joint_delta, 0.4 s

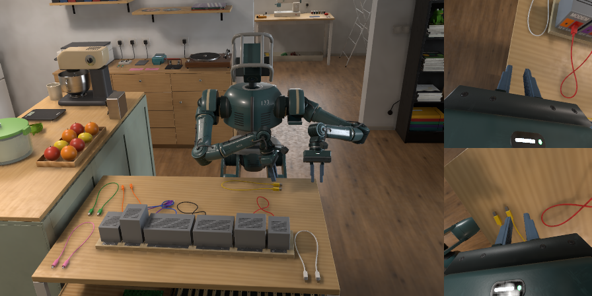R joints 65 2 -67 99 64 -100 11, 381 104 88, 6 23 -97, 97 -25 0, 25. L joints 52 62 -44 124 56 -87 48, 484 276 138, 56 -1 -83, -2 -100 0, 25. Torso joints 303. Base. Camera 1988 46 1020, -89 -10 -44, -9 100 -4

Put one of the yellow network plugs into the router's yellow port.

R491472487499513510465500 L500499499499499500500500 B500500500
